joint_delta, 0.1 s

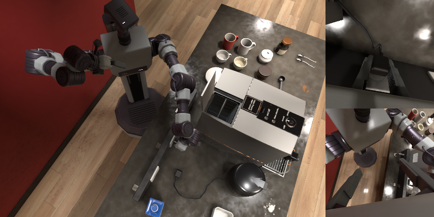R joints 153 33 -120 90 73 100 -39, 292 -94 453, -30 43 -85, 34 88 32, 104. L joints 110 3 -143 45 -65 67 -3, 618 137 54, -21 -21 -95, 70 -71 0, 35. Torso joints 670. Camera 905 -29 1268, -39 11 -91, 29 96 -1

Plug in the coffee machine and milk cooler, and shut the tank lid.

L502504514509493489501491
